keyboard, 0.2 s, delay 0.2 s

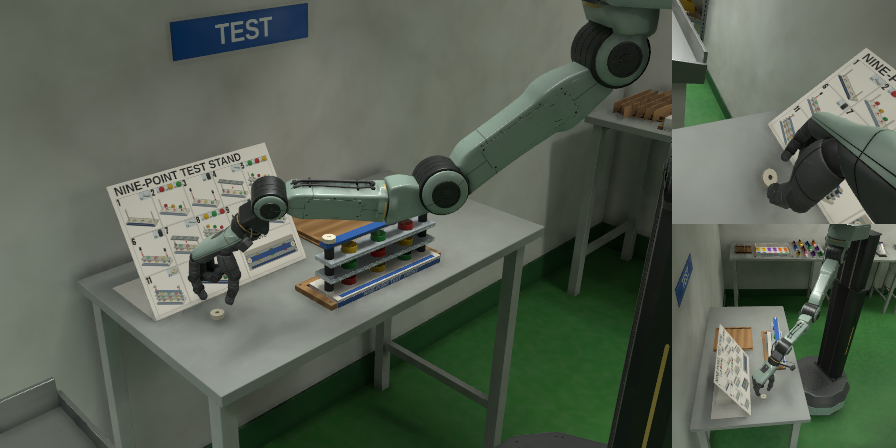R -251 807 1355, 0 100 0, -95 0 31, 25, tips 20 26 149, 20 86 150, 8 53 89, -13 48 79. Base. Camera 863, 0 43 90, 100 0 0

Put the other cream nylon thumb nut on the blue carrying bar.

> f12
